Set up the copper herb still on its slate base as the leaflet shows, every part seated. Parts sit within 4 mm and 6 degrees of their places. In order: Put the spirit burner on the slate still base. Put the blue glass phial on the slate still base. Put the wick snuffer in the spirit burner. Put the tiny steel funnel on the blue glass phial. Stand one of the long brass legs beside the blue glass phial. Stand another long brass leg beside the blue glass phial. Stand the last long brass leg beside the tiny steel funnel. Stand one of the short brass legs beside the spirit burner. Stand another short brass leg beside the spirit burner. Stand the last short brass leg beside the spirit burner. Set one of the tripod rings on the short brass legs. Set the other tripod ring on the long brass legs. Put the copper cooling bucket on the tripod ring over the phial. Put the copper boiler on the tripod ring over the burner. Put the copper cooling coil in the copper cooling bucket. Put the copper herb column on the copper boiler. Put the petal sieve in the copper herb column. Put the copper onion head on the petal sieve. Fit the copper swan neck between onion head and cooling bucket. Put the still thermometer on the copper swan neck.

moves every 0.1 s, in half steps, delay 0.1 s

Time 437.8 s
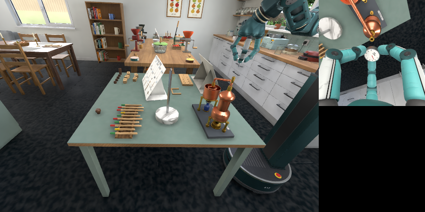C534 R594537405500600500553500415025t500479651i519511651m483510650e659501417

Rm528488482
R500504500m528488482
R500516500m528488482
R500530500m528488482
R498540499t501521489m528488482
R498542499m528488482
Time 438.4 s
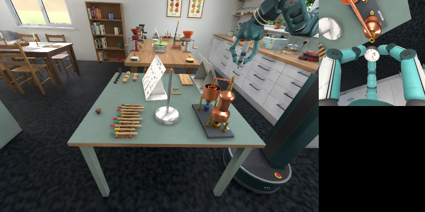C534 R594542405500600500553500415025t500479651i519511651m483510650e660502418

R498534499m528488482
R500522500t501521489m528488482
Rt501521489m528488482
Rt501521489m528488482
Rt501521489m528488482
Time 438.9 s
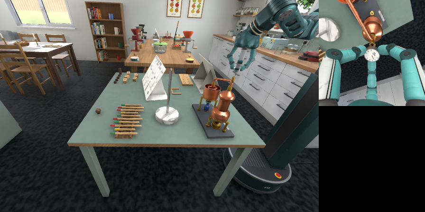C534 R593547404500600500553500415025t500479651i519511651m483510650e661504418

Rt501521489m528488482
Rt501521489m528488482
Rt501521489m528488482
R500500500502500501500t501521489m528488482
R500502500505500504500t501521489m528488482
R502502499507500506500t501521489m528488482
R502504499509498507500t501521489m528488482
R502504499509500507500t501521489m528488482
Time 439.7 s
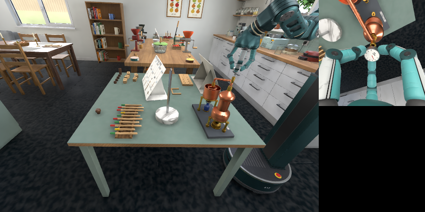C534 R594548404496600504553505415025t500479651i519511651m483510650e662506417

R502504499509500507500t501521489m528488482
R500506500505500505500t501521489m528488482
R500510500503500503500t501521489m528488482
R500512500t501521489m528488482
R502512501t501521489m528489482
